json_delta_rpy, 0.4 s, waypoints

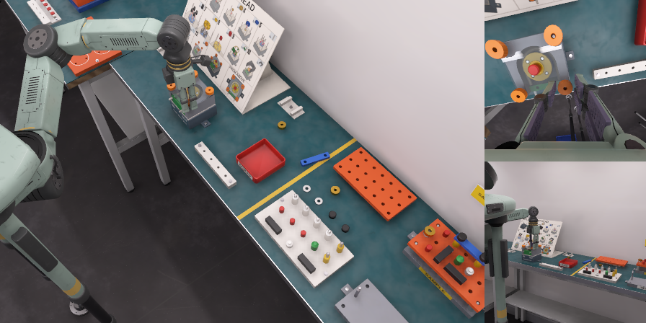R 668 -104 120, 0 0 -100, -50 -87 0, 32. Base. Camera 44 -779 1144, 44 34 -83, 58 -81 -3

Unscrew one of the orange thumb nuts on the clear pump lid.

{"arm": {"position": {"x": -0.1, "y": 0.4, "z": 0.0}, "rotation": {"roll": 0.1, "pitch": 0.0, "yaw": -50.0}}}
